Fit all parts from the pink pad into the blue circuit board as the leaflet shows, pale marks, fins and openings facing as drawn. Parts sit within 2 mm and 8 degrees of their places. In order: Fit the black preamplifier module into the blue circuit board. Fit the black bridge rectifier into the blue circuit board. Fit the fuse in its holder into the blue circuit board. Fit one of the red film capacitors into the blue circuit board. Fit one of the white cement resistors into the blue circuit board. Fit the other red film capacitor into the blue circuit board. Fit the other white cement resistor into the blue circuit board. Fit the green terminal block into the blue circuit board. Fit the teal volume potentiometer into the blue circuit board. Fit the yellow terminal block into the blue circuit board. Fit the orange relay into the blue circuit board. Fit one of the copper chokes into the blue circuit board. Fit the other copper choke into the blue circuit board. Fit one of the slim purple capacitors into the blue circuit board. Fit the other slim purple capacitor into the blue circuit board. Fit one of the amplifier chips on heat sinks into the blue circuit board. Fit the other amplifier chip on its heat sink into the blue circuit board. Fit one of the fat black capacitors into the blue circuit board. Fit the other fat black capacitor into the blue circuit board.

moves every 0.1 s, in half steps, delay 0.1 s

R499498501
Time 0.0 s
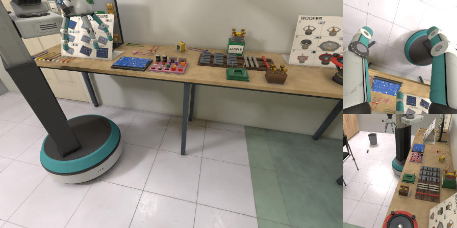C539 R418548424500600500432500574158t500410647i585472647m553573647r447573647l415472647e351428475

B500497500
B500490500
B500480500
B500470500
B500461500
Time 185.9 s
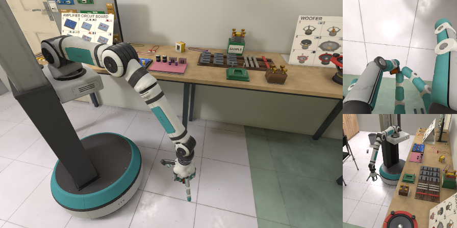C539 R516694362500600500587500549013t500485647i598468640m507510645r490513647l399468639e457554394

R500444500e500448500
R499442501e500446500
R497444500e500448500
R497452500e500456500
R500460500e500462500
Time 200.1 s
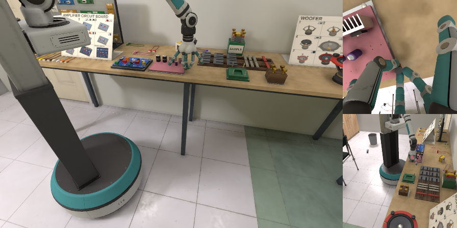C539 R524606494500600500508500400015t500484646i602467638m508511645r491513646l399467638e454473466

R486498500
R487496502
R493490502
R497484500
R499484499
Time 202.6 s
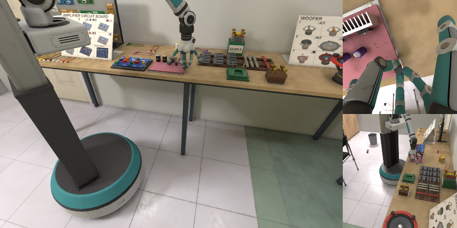C539 R522603494501600500508500400015t500485647i602467638m508511646r490514646l399467638e453470467

hold
hold
hold
R503498497
R506498497
R508498497
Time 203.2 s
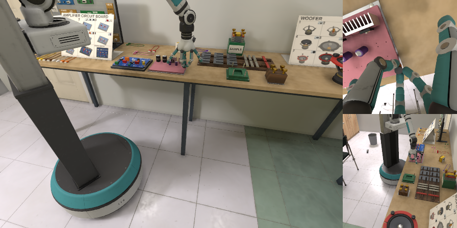C539 R523602494501600500508500400015t500485647i602467638m508511646r490514646l399467638e453470466

R508500497
R504504498
R501510499
R499512499
R497512497
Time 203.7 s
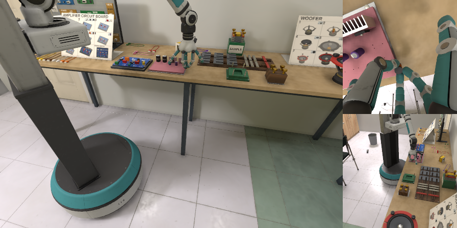C539 R524605494500600500508500400015t500485647i602467638m508511646r490514646l399467638e454472466

R493506499
R490500502
R487498502
R490496502
R494490500
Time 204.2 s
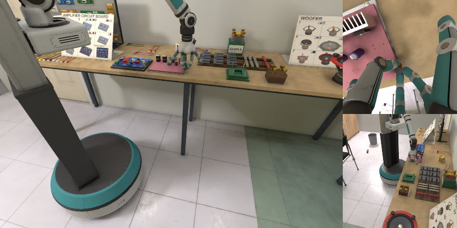C539 R522605494501600500508500400014t500485647i602467638m508511646r490514646l399467638e454472467

R497484500
R499484499
R499486499
hold
hold
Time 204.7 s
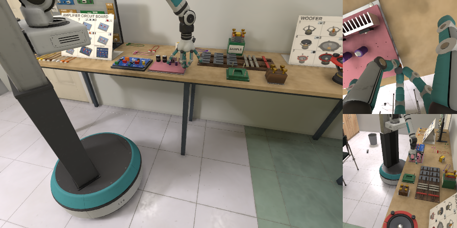C539 R522602494501600500508500400014t500485647i602467638m508511646r490514646l399467638e453470466

hold
R499486499
R494474500500496500500
R482466502500484500500
R462468505500466500500
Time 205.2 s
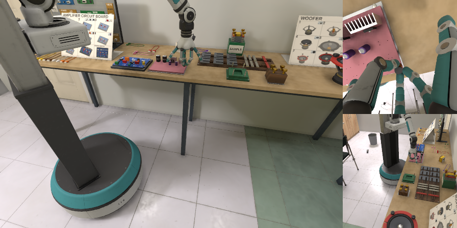C539 R520598495501600500514500401014t500485647i602467638m508511646r490514646l399467638e451466466

R431480509500440500500
R406492513500418500500
R387498514499402501500t500503498i499500501m497498498r502498499
R377498516499394501500t500504498i498501501l501500501
R375498516499390501500i497501502m497497498l502501501
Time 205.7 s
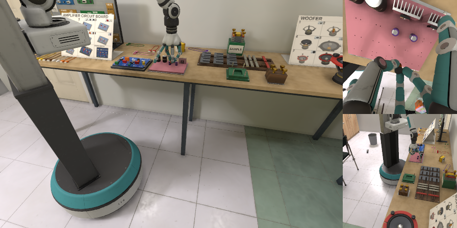C539 R492596499501600499585499447014t500485646i600467639m507511645r490514646l399467639e439453469

R375498516500388503500
R375500516500388503500i498501501r502497499
R377500516499390501500l502500501
R384500515500398500500
R398502511500410503500
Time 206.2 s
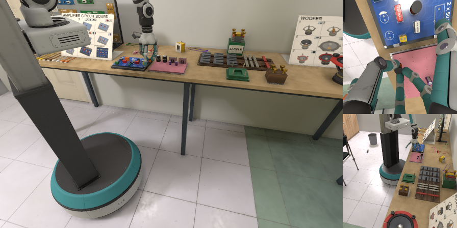C539 R462596503501600499594499535014t500485646i598468640m507511645r490514647l402468640e425443474

R427514508500432503500
R453526506501456501500
R476528502501480501500
R493522499500494500500t500503499m499498499
R500512497t500502499i501499499r501498499l498500499
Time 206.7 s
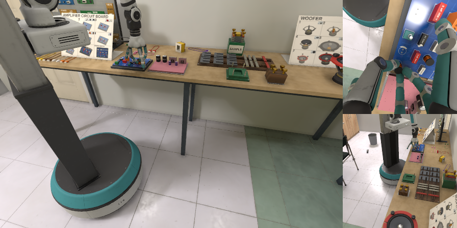C539 R450602505501600500575500566014t500485646i598468640m507511645r490514647l402468640e423445478

R500504497i502499499
Ri503499499l497499498
hold
hold
R501500499i501500499
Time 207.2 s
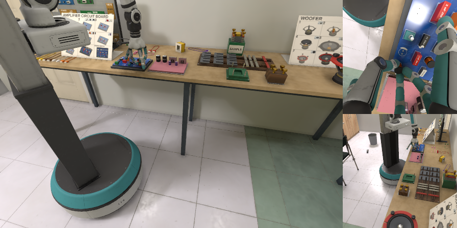C539 R450603505501600500575500566014t500485647i601467639m507511645r490514647l399467639e423445479

R503502497
R503502497
R501502499
R500504497
R500506497t500503499i499500501
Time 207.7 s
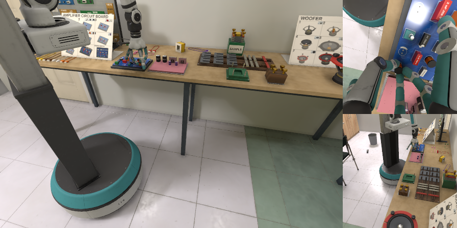C539 R451603505501600500575500566014t500485646i602467638m507511645r490514647l399467638e424446479

Rt500503498i498501502m498497498l501501501
Ri497501502l502501502
Ri498501501r502497499l503501502
Rm498498499
Ri497501502
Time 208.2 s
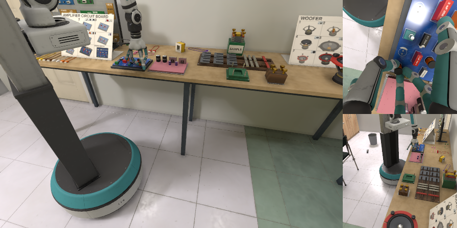C539 R451604505501600500575500566013t500485646i601467639m507510645r491514647l402468640e424446479

R500500497500500500500
hold
hold
R498498496
R500496494504496498500
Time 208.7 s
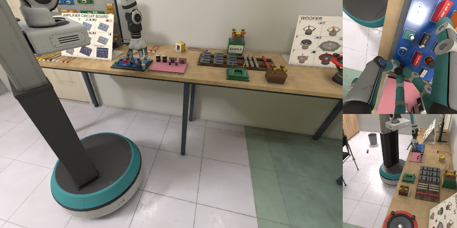C539 R451603505500600500575500566014t500485646i600468640m507510645r491514647l402468641e424446479

R500498494511490497500t500502499m499498499r501497498
R501498493514488497500i499500500l499500499
R501498493514488497500i501499499l498499499
R500498494511490497500i502499498m499499499r501498499l497499498
Ri503499498
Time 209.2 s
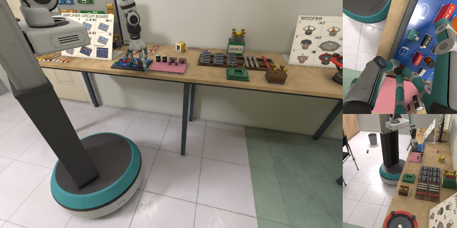C539 R451603504502599511569491572014t500485646i599468640m507510645r490513647l400467639e425445476

R500498497
hold
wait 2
R500500500
hold
R499502499
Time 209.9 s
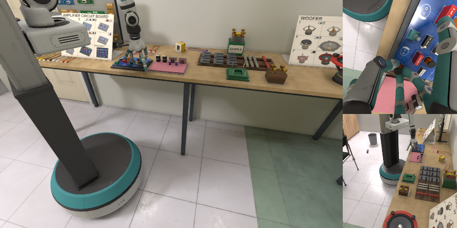C539 R451603504502599511568490573014t500485646i601467638m507510645r490514647l399467639e425445476

R500502497
R500502497
hold
Rm500498499r502497498
Rt500503499i499500501r502496498l501501501
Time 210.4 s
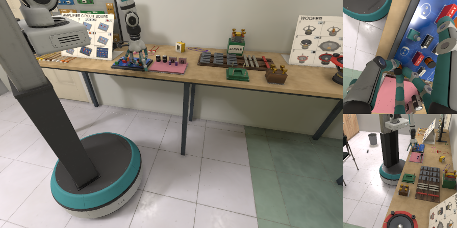C539 R451604504502599511568490573013t500485646i601467638m507510645r490513647l399467639e426445476

Ri498501502l502501501
Ri497501502l502501502
R497500497500496500500l502501501
R497500497500492500500
R500500497500488500500
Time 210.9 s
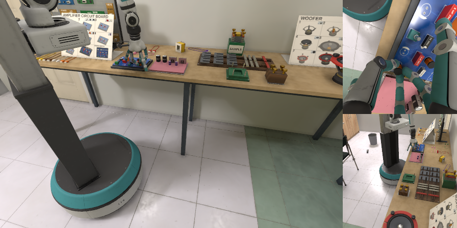C539 R451604504502599511567490574013t500485646i598468641m507510645r490513646l402468640e426445476

R500500497500486500500
R500500497500486500500
R500500497500486500500m499499500r501498499
R500500497500488500500t500502499i501500499l499499499
R499500499500490500500i502499498l498499499
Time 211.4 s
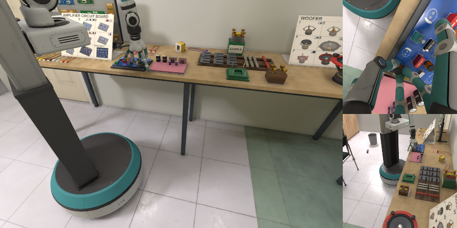C539 R451604504501599511556491582013t500485646i598468640m507510645r490513646l402469640e426445476

Rt500503499i503499498
Ri502499499r502497499
R500500497m500499499r502498499l499500500
hold
Rr502497498
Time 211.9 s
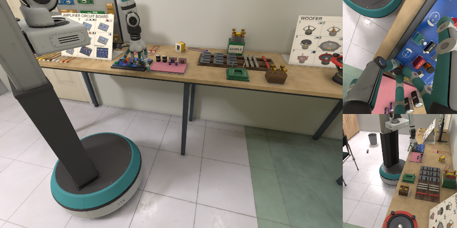C539 R451604504500599511554491583013t500485646i601467639m507510645r490513647l399467639e426445476

R501502499503498500500i498501501m499498499l501500500
R501502499503496500500
R500502497i498501501l501500501
Rt500502499m500499500r502498499l501500501
Rt500501500i501500500m500499500r501500500l501500500
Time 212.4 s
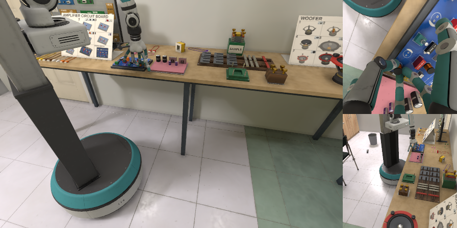C539 R451605504500599512553490584013t500485647i598468640m507510645r490513646l400467639e427446476

R500498500t500499500m501500500r500501500l501500500
Rm501501500l499500499
Rt500499500r499501500
Rt500499500
hold
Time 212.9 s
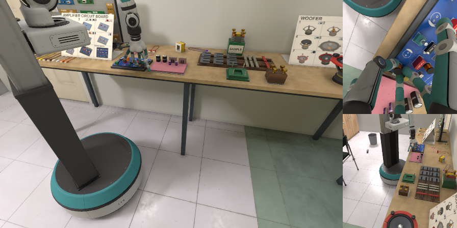C539 R451605504500599512553490584016t500483647i600468640m508511645r489514647l400468639e427446476

R500496497500506500500m500501500
R500492497500512500500
R499488499500518500500r501499500
R499490499500520500500
R500494497500512500500t500499500i505498496m501501501r501500500l495498496
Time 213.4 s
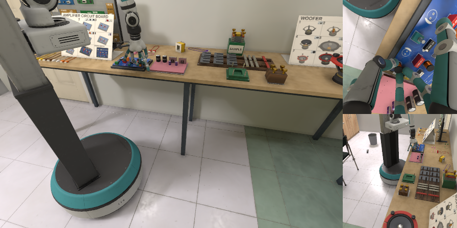C539 R451603504501599512563490577017t500483647i600468640m508512645r489514647l400468639e425444475

R501496499500504500500i508497494m502502501l492497494
hold
Ri507498494l493498495
R499498499i506498495l495498496
R497492500493500502500l496499496
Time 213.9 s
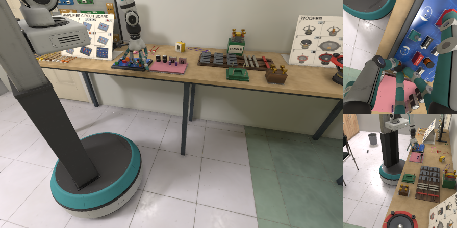C539 R451603504502599511564490576019t500482647i608465633m510514646r490514647l391465633e425444475

R497486500487500502500i503499497m501501501l497499497
R500484500484500502500
R503484497484498502500i501500499
R507484498492494500500
R514484500497484500500t500501500
